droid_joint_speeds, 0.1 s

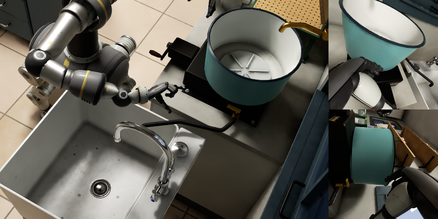R joints 18 98 2 108 25 23 18, 692 -344 505, 89 14 -43, 10 87 49, 61, tips 13 -11 103, 13 89 104, 5 37 63, -8 34 56, -18 33 50. L joints 91 42 -27 125 85 -85 97, 578 60 569, -21 -84 -50, -94 3 35, 81, tips 13 10 103, 18 -89 104, 3 -89 105, -11 -90 102, -24 -88 86. Torso joints 139. Camera 992 -1266 1896, -19 52 -84, 88 47 9

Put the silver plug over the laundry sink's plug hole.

[0.46, 0.40, -0.73, -0.12, -0.29, 0.37, -0.15, 0.25, 0.000, 0.000, 0.000, 0.000, 0.000, 0.000, 0.000, 0.000, 0.000, 0.000, 0.000, 0.000, 0.000, 0.000, 0.000, -0.01, 0.01, 0.02, 0.04, 0.01, 0.00, 0.02, 0.00, 0.000, 0.000, 0.000, 0.000, 0.000, 0.000, 0.000, 0.000, 0.000, 0.000, 0.000, 0.000, 0.000, 0.000, 0.000, 0.002]
